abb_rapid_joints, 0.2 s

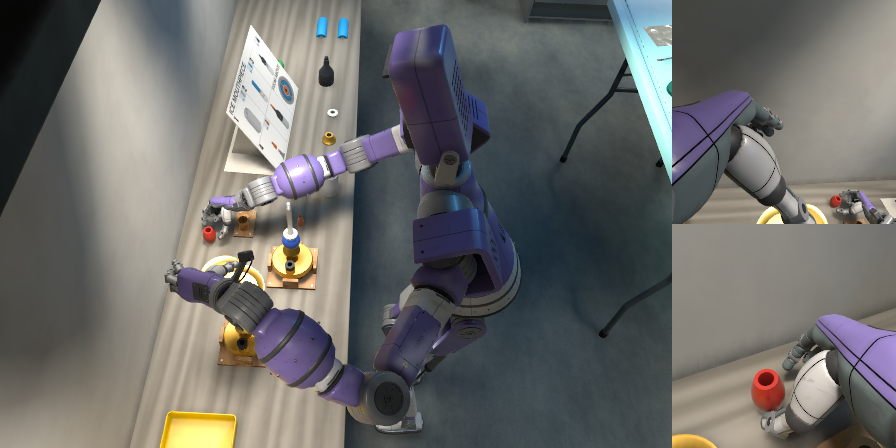R joints 48 24 -44 67 7 -43 93, 633 -167 44, 36 43 -83, 77 -64 0, 36, tips 15 11 124, 15 81 125, 7 44 74, -10 40 66. L joints 79 66 -37 101 97 -63 51, 518 231 475, 7 -76 -64, -100 -9 0, 96, tips 15 12 123, 21 -106 124, 4 -106 125, -13 -107 122. Torso joints 512. Base. Camera 239 878 1522, 2 -59 -81, -100 -5 2
T_ROB_R: MoveAbsJ [48.3,23.7,-43.6,67.5,7.5,-43.0,92.9], vmax, fine, tool0;
T_ROB_R: g_MoveTo 36.4;
T_ROB_R: Set_thumb [15.1,11.1,124.3];
T_ROB_R: Set_index [15.2,81.4,125.5];
T_ROB_R: Set_middle [6.5,43.7,73.7];
T_ROB_R: Set_ring [-9.8,40.4,66.1];
T_ROB_L: MoveAbsJ [78.8,66.4,-37.4,100.5,96.6,-62.5,51.3], vmax, fine, tool0;
T_ROB_L: g_MoveTo 96.0;
T_ROB_L: Set_thumb [15.1,12.0,123.1];
T_ROB_L: Set_index [21.1,-105.7,124.2];
T_ROB_L: Set_middle [4.0,-106.2,125.3];
T_ROB_L: Set_ring [-12.5,-106.9,121.5];
Set_torso [511.7];
Set_base [0.0,0.0,0.0];

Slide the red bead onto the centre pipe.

T_ROB_R: MoveAbsJ [49.7,20.7,-43.9,62.6,5.9,-41.0,93.1], vmax, fine, tool0;
T_ROB_R: g_MoveTo 30.9;
T_ROB_R: Set_thumb [15.1,14.4,124.3];
T_ROB_R: Set_index [15.2,76.4,125.5];
T_ROB_R: Set_middle [6.6,44.0,73.3];
T_ROB_R: Set_ring [-9.8,40.4,66.2];
T_ROB_L: MoveAbsJ [78.8,66.4,-37.4,100.5,96.7,-62.5,51.3], vmax, fine, tool0;
Set_base [-0.2,0.2,0.0];
